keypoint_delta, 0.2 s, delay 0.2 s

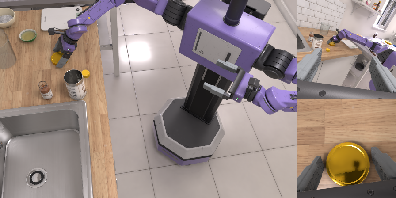R -376 1059 883, -55 82 -19, -32 1 95, 94. L 276 756 580, -85 7 52, 50 -19 84, 94. Camera 1079, 5 85 53, 100 -6 0

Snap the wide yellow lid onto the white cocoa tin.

R500500500493499519506499480 L500500500
